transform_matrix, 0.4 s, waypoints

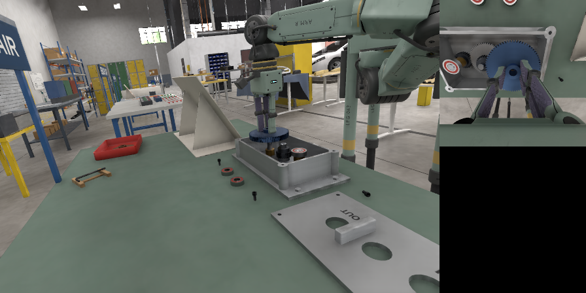R 541 -183 969, 0 0 -100, -37 -93 0, 28. Base. Camera 1070 247 1139, -60 -74 -30, -75 65 -12
matrix: 0.928 -0.373 0.000 0.541 -0.373 -0.928 -0.003 -0.183 0.001 0.003 -1.000 0.969; gripper: 0.028
base: 0.000 0.000 0.000

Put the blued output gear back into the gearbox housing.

matrix: 0.928 -0.374 0.000 0.540 -0.374 -0.928 -0.003 -0.183 0.001 0.003 -1.000 0.965; gripper: 0.000
